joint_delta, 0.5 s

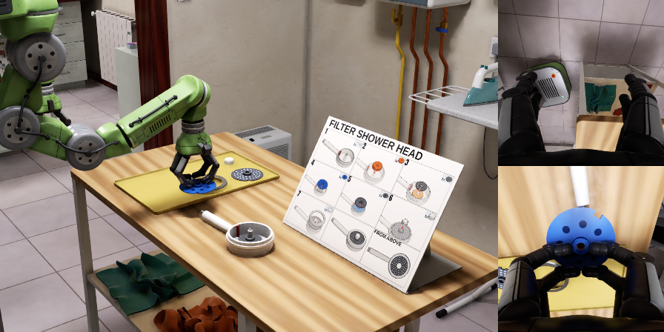R joints 25 -24 73 66 116 152 -66, 421 -355 77, 0 0 -100, -92 39 0, 20, tips 18 -17 131, 18 18 131, -18 8 127, -18 -9 127. L joints 14 -18 62 70 116 153 -94, 455 293 61, 0 0 -100, 97 -26 0, 126, tips 18 74 147, 18 -74 147, -18 -74 147, -18 74 147. Torso joints 707. Base. Camera -836 -1456 806, 75 55 -38, 59 -81 0

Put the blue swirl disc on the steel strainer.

R626555434532441564760485t500506497i500490495m500500500r500500500 B500500500
